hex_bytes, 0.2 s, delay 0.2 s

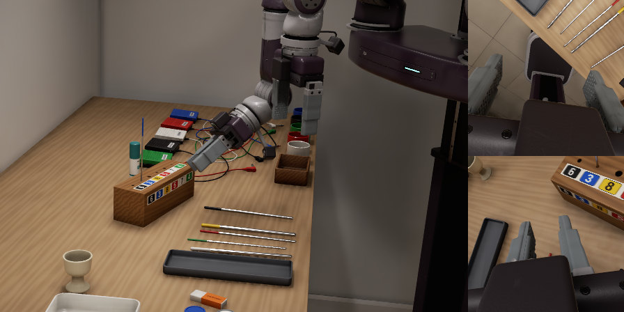R -46 534 1529, -69 58 -44, -33 29 90, 30. L 131 383 1360, 0 100 0, -44 0 90, 94. Camera 1467, 2 32 95, 100 -6 0

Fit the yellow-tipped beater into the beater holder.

7027BC81A7696608BBAF6800800800800800800000
